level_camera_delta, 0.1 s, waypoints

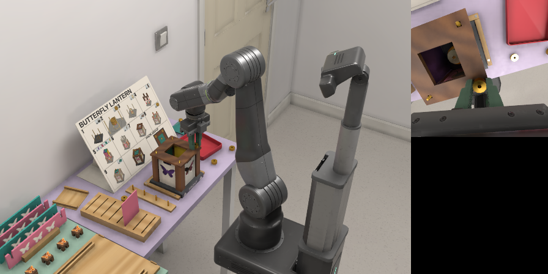R -31 1215 1615, 0 100 0, 70 0 71, 23. Base. Camera 1378, 0 59 81, 100 -1 0

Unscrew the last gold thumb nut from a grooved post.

R500500500501442500477 B501501500
